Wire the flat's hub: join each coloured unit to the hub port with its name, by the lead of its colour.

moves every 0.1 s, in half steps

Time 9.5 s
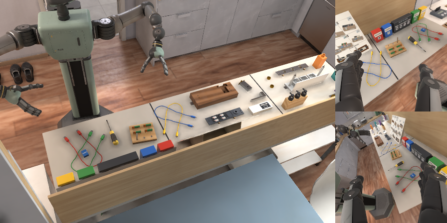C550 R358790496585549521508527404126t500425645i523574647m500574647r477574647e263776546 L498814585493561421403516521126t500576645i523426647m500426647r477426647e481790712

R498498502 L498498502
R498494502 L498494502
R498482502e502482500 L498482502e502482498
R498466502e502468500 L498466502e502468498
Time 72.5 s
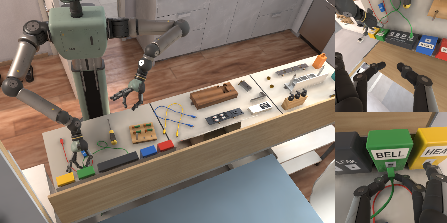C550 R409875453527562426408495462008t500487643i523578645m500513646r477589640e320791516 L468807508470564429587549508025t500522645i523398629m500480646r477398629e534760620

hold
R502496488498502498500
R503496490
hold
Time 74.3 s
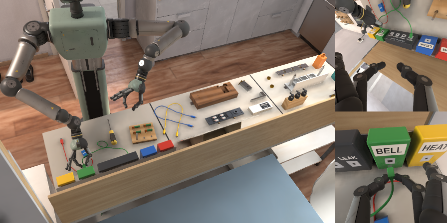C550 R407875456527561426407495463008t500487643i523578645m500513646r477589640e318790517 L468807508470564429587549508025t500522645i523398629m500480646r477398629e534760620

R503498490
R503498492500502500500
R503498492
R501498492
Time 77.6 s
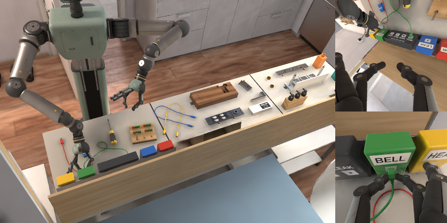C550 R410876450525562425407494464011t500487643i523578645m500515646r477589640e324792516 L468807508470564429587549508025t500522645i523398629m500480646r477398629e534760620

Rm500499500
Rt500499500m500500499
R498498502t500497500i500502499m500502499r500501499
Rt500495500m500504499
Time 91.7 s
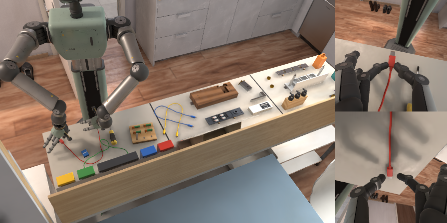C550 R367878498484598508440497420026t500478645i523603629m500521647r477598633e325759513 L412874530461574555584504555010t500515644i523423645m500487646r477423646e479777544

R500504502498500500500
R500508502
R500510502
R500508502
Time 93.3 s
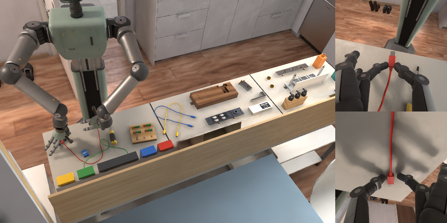C550 R368885498484598507440497420025t500478645i523603629m500521647r477598633e327764513 L412874530461574555584504555010t500515644i523423645m500487646r477423646e479777544

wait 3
Rt500499500
hold
hold
R498500502t500502500m500498500r500505496
Rt500504500m500495500
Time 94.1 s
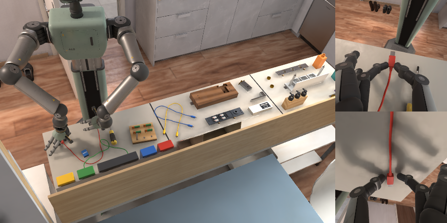C550 R368885497484598507440496420026t500478645i523603629m500521647r477598633e327764513 L412874530461574555584504555010t500515644i523423645m500487646r477423646e479777544

Rm500495500
Rt500504500m500495500
Rt500504500m500495500
Rt500504500m500495500
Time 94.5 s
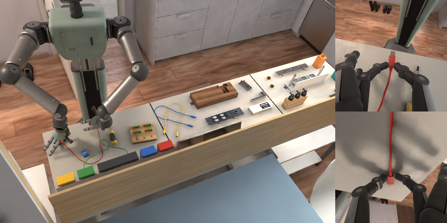C550 R368885498484598507440496420016t500482645i523603629m500515647r477601630e327764513 L412874530461574555584504555010t500515644i523423645m500487646r477423646e479777544

Rt500504500m500494500
Rt500502499i500499501m500496498
Rt500505498i500496503m500490496r500499501
Rt500509496i500494505m500485492r500495504
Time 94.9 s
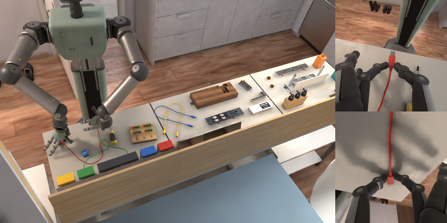C550 R367885497484598507440496420012t500483645i523600631m500512647r477601631e327764513 L412874530461574555584504555010t500515644i523423645m500487646r477423646e479777544

Rt500510496i500494505m500485493r500492506
Rt500511496i500494505m500485493r500493505
Rt500509497i500494505m500488495r500493505
Rt500505498i500493505m500492497r500493504
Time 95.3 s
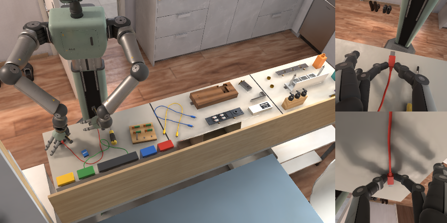C550 R367885497484598507440496420011t500483644i523594637m500512646r477592638e327764513 L412874530461574555584504555010t500515644i523423645m500487646r477423646e479777544

Rt500504499i500493504m500494498r500493504
R502496500t500506498i500497502m500491497r500494503 L502496500
R505484491t500512496i500497502m500482492r500496502 L505486489
R507468479498502500500t500516493i500495503m500476488r500496503 L509472475498502502500
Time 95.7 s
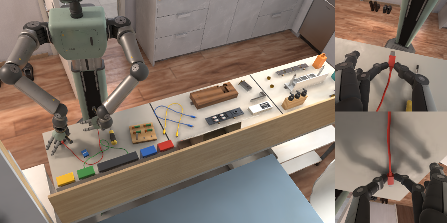C550 R368883496484598507440496420011t500484644i523588640m500512646r477585641e328763513 L413872528461574555584504555010t500515644i523423645m500487646r477423646e478776543

R508452467496512500500i500496502r500495503 L515458462491510507500
R507444459494524501500i500496502m500476488r500495503 L521450455479520513500
R503446463490540499500i500496502 L519452459470530518500
R502454471486550500500i500496502r500497501 L516460468463538523500
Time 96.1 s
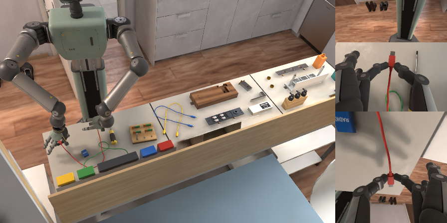C550 R369873488485599505427493432010t500484644i523583643m500512646r477580644e327758513 L416864520461578550589518541010t500515644i523423645m500487646r477423646e478767543

R499460476486556498500 L515466472459544523500t500484493m500526486
R500464480486556498500t500519491i500497501m500471484 L513470476458546521500t500481491m500531482
R498466482486554498500t500517492i500496501m500473485r500498501 L511470478458546519500t500478489m500535478
R498468484487554496500t500519491i500497501m500471484r500499501 L512472480458546517500t500475486m500539474
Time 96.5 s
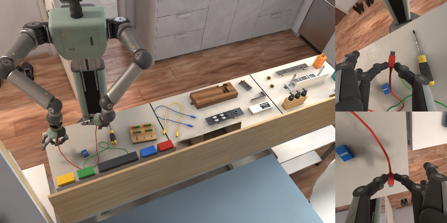C550 R369864482488599500404489474010t500484644i523578645m500512646r477578645e322756514 L419856513463586536591542494009t500515644i523423645m500488646r477423646e483758546

R498470484487554496500t500517492i500498501m500473485r500498501 L512474482460548517500t500472484m500542470e512458513
R496470486487556496500t500515494m500476488r500499500 L510474485460550515500t500469481m500545465e508456513
R496470486487556494500t500518492m500471484 L510476485459550511500
R494472487487554494500t500522489m500467480r500501499 L510478487461548509500
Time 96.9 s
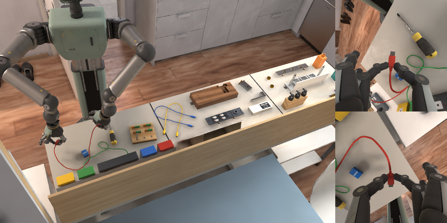C550 R369858478491599495402492517010t500484644i523577645m500512646r477576645e317755515 L422852508464591522575542449009t500514643i523423645m500488646r477423646e486748549

R495474489489554493500t500525487i500501500m500463476 L508476487461550509500t500470482e514478514
R497474490491554491500t500528484m500459471r500501500e488492503 L510476487461550507500e516484514
R497474490491554491500t500530482m500456466e493478505 L511478489462550505500e514482514
R495474491489556491500t500531481m500454464e491482505 L509478489462552503500e518490514
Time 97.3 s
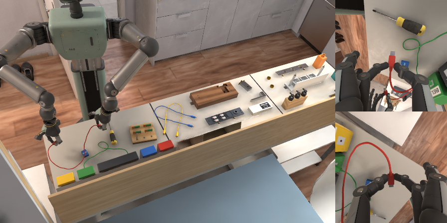C550 R368853475494599490417501556009t500486643i523578645m500512646r477578645e313752516 L424847505466594509546525415009t500514643i523423645m500488646r477423646e490743553

R495474493491554491500e486496504 L509478489462552501500
R495474493491556489500t500528484i500499500m500456468e482500504 L509478489462554499500
R495474491490556487500t500529483m500455466 L509480491461554497500e516492514
R495474491492556487500t500526486m500458471e489490505 L507478491461552495500e520496516
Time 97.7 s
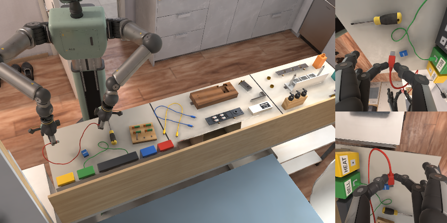C550 R367848473497599485443510582009t500486643i523577645m500512646r477577645e309751518 L426843502467594496513501401009t500514643i523423645m500488646r477423646e494739557

R495474493492554487500t500525487m500460473r500499500e491482507 L509478491463552493500e514490514
R495474493492554487500t500526486m500458471e489488505 L509478491462552489500e514494514
R493476495494554487500t500529483m500455466 L507480493462552489500e512494513
R493474493494556487500t500531482m500454464r500501500 L507480493464552486500e508486513
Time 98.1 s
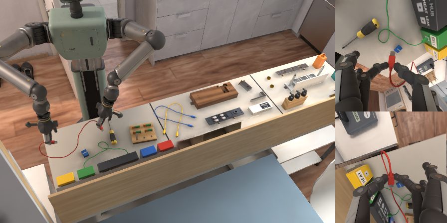C550 R365842471500598481488519597009t500486643i523577645m500512646r477576645e305748519 L428838499470593480468470410009t500514643i523423645m500488646r477423646e498737561

R493474493494556485500 L507478491464552484500e506484513
R493474495494554485500e487492508 L507478493466552482500e514498512
R493474495494554483500e489482509 L507476493465552480500e514500512
R495472495494552483500 L509478495465550478500
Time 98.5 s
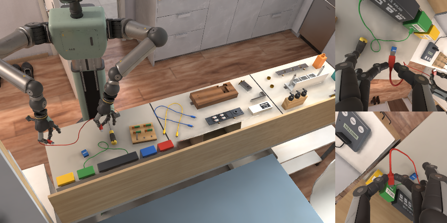C550 R364837469503597476526522594009t500486643i523577645m500512646r477578645e301746521 L429834496472591469436458435009t500514643i523423645m500488646r477423646e500735564

R495472495496554482500 L507476495465550476500e512496513
R494472497498554482500 L505476493467548474500e513506508
R494472497498554480500 L507476493466548472500e509496511
R493470495496552480500 L507474493466548470500e512500513
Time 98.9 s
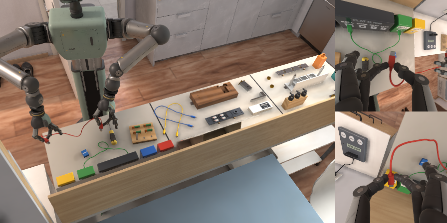C550 R363831467506596471568517571009t500486643i523577645m500512646r477578645e297746523 L431828494475585453409463481009t500514643i523423645m500488646r477423646e503733568

R493468495496552480500 L505472495468546470500e516506512
R494466497497552478500 L506472497468546468500
R496462499499552478500e487486510 L508468497467544466500
R494458499499550478500e492474513 L507462495469542466500
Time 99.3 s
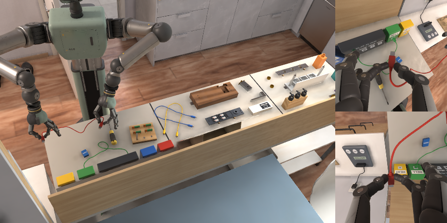C550 R362823466509594467592505539009t500486643i523577645m500512646r477578645e293745525 L433822492478578441403487520009t500514643i523423645m500488646r477423646e506732571

R496452499498540482500e496472513 L505454495476532471500
R496450499499528488500e499474510 L504452498483522478500
R498460500499514494500e505474507 L502462500493512489500t500473485m500543469
R500474502t500525487i500499500m500459472r500498500e507480505 L502476502t500478489i500503501m500536476r500503501
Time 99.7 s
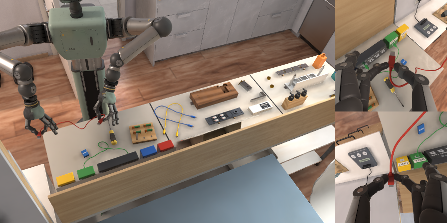C550 R361814465510593464598498522009t500486643i523577645m500512646r477577645e292739529 L433813491479574437406503535009t500514644i523423645m500488646r477423646e505727575

R500488502t500520490i500495502m500466479r500496502e506490501 Lt500483493i500506502m500529483r500504501
Rt500514494m500473486r500495502 L500496502t500487495i500503501m500524488r500503501
Rt500513495i500499501m500475487r500499501 Li500499500r500499500
Ri500502499r500501499
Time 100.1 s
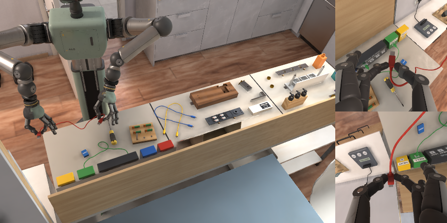C550 R361813465510593464598498522010t500484644i523574647m500512646r477574647e292737529 L434812491479575437406503534010t500515644i523425646m500488646r477425646e505726575

hold
Rt500515494i500503499r500503499 Li500498499r500498499
R500498504
R500498504 L498498502
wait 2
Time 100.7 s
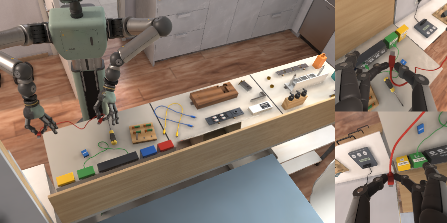C550 R361813465510593464598498522010t500484644i523577646m500512646r477577646e292737529 L433812491479575437406503534010t500515644i523423645m500488646r477423645e505726575

L500498504
B500502505
B500508516
B499516532
B499523547
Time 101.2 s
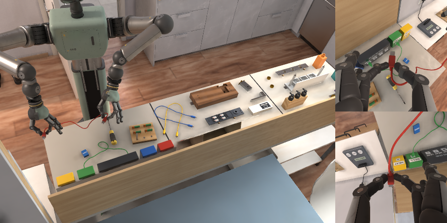C550 R371814464512593465596497527010t500484644i523577646m500512646r477577646e300737525 L441812494483575436405503530010t500515644i523423645m500488646r477423645e511726582

B498529558
B498533565
B497534568
B497533567
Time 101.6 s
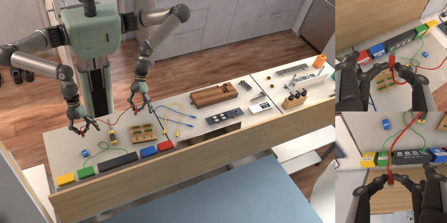C550 R418813470518593468589498545010t500484644i523577646m500512646r477577646e335737515 L482813512495575434401502511010t500515644i523423645m500488646r477423645e531726612

B498530562
B498525553
B499519541
B499513526
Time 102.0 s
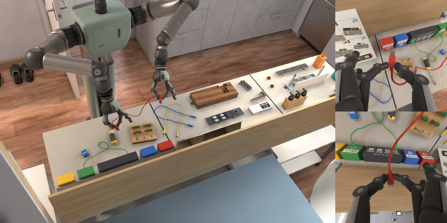C550 R452813480523593471582499558010t500484644i523577646m500512646r477577646e365737512 L509812532505574433400502496010t500515644i523423645m500488646r477423645e543726639

B500505511
L492498497500500498500
L492498497
hold
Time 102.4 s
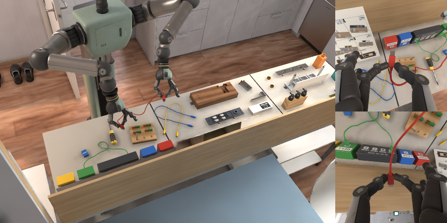C550 R458813482524593471580498560010t500484644i523577646m500512646r477577646e368737512 L513812536507574433400503493010t500515644i523423645m500488646r477423645e544726642

hold
hold
hold
hold
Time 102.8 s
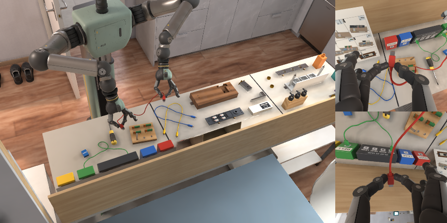C550 R458813482524593471580498560010t500484644i523577646m500512646r477577646e369737512 L513812536507574433400503492010t500515644i523423645m500488646r477423645e544726642

hold
hold
R496494502502502502500 L491506495
R497490504504502501500e509486505 L485520490
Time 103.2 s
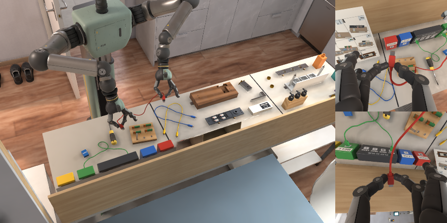C550 R458813482524593472580498560010t500484644i523577646m500512646r477577646e369737512 L513813536507574433400503492010t500515644i523423645m500488646r477423645e544727641

R495498505506502501500e507486505 L475550481
R491514505506504503500e510492503 L468578474498498498500
R490528503507506505500 L466596468493498493500e493564412
R490538501506506503500 L467604464486498486500t500483493m500525487e497592414
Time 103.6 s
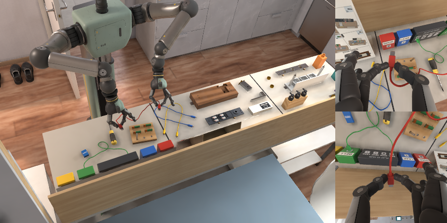C550 R456816483520595476582497557010t500484644i523577646m500512646r477577646e370735512 L506829529510573432400505492010t500515644i523423645m500488646r477423645e542735627

R488546503508504503500 L471604463479498478500t500480491m500530483e492604416
R487554506509504505500 L475604465472500471500t500477488m500534478e477602414
R489562505509504505500 L482598466470500468500t500474486m500538474e459590412
R488574503509506505500 L488596465472496469500t500471484m500542470
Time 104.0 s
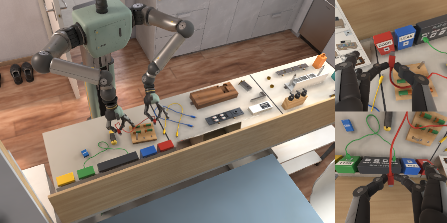C550 R454828483516597481584496554010t500484644i523577646m500512646r477577646e372740510 L501851520522556420403522489009t500515644i523423645m500488645r477423645e537756608

R490586497509506505500 L499584458482490484500t500469481m500545465
R489598495509506505500 L508570455494484503500
R493592495508506503500 L517548460508480519500
R497578494506504503500 L522528469518478528500
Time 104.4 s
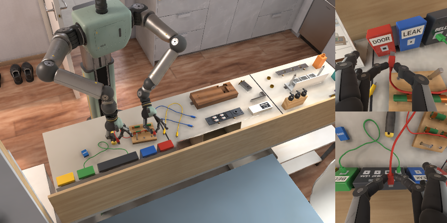C550 R452848482512598488586495550010t500484644i523577646m500512646r477577646e375751507 L502867510531552421405522477009t500514644i523423645m500488645r477423645e531773600

R499578492504504503500m500476488 L529514474522474533500
R500582486504504503500 L533510474525472535500t500472484m500543469
R503582479 L531514474519476526500t500477488i500501501m500537476r500501500
R507574477502500500500t500517493m500473486r500500499 L523520477512482515500t500474486i500501500m500540472
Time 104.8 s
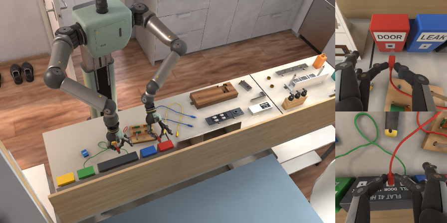C550 R452866478510599491588496548010t500484644i523577646m500512646r477577646e382761506 L509871504531571437408505461009t500514644i523423645m500488646r477423645e531781602

R506550483t500520490m500469482 L514516484507490507500t500479490i500502501m500534479r500502501
R505524493t500520491m500470483 L505510493502496502500t500484493i500503501m500527486r500503501
R502504500t500516493i500499500m500474487 Lt500487494i500501501m500523488r500501501
R500498504t500515494m500476488 L500498504t500486494r500499500
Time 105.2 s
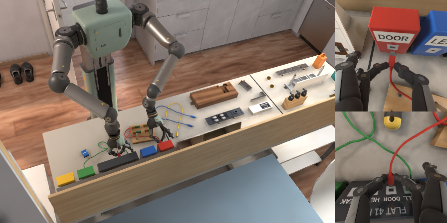C550 R453874475510599492588495548010t500485644i523577646m500512646r477577645e385766506 L511874502531574441410504457010t500515644i523425646m500488646r477425646e529783600

Ri500500499 Li500498499r500498499
hold
hold
hold
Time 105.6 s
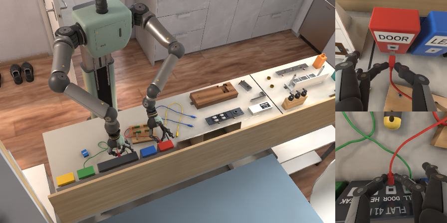C550 R453874475510599491588495548010t500484644i523577645m500512646r477577645e385766506 L511874501532574441410504457010t500515644i523423646m500488646r477424646e529783600

hold
R500496504 L502496504
hold
R502498502
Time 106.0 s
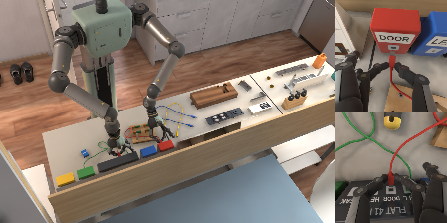C550 R453874475510599491588495548010t500484644i523577645m500512646r477577645e385766506 L511874501532574441410504457010t500515644i523423645m500488646r477423645e529783600

hold
hold
hold
R502498498 L500496498500498502500
R503498492 L501496494
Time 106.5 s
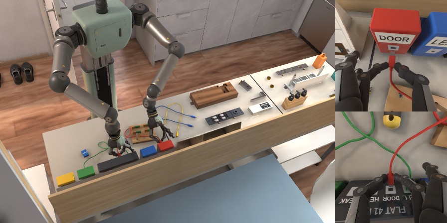C550 R454874475510599491588496548010t500484644i523577645m500512646r477577645e386766506 L511874501532574441410503456010t500515644i523423645m500488646r477423645e529783599

R505498489 L503496494498498502500
R505498491 L503498494
R503496494 L505498493
R503496494 L503498494
